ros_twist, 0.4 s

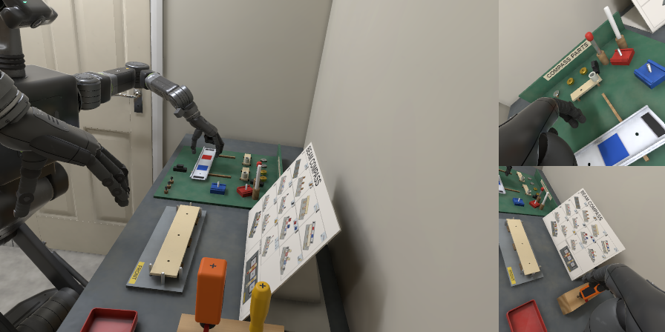R 519 -342 328, 0 0 -100, 63 78 0, 96, tips 15 -12 123, 21 106 124, 4 106 125, -13 107 122, -28 104 102. L 378 430 77, 0 0 -100, -96 -26 0, 72, tips 15 -3 125, 24 -90 126, 7 -91 126, -10 -40 66, -22 -40 60. Base. Camera 846 -651 593, -23 87 -43, 94 31 11

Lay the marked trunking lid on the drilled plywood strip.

right_twist: {linear: {x: -0.001, y: 0.000, z: 0.001}, angular: {x: 0.00, y: 0.00, z: 0.00}}
right_gripper: {position: 0.096}
right_thumb: {thumb_x: 0.000, thumb_y: 0.000, thumb_z: 0.000}
right_index: {index_x: 0.000, index_y: 0.000, index_z: 0.000}
right_middle: {middle_x: 0.000, middle_y: 0.000, middle_z: 0.000}
right_ring: {ring_x: 0.000, ring_y: 0.000, ring_z: 0.000}
right_little: {little_x: 0.000, little_y: 0.000, little_z: 0.000}
left_twist: {linear: {x: -0.030, y: 0.057, z: -0.023}, angular: {x: 0.00, y: 0.00, z: 0.00}}
left_gripper: {position: 0.072}
left_thumb: {thumb_x: 0.000, thumb_y: 0.000, thumb_z: 0.000}
left_index: {index_x: 0.000, index_y: 0.000, index_z: 0.000}
left_middle: {middle_x: 0.000, middle_y: 0.000, middle_z: 0.000}
left_ring: {ring_x: 0.000, ring_y: 0.000, ring_z: 0.000}
left_little: {little_x: 0.000, little_y: 0.000, little_z: 0.000}
cmd_vel: {linear: {x: 0.000, y: 0.000}, angular: {z: 0.000}}
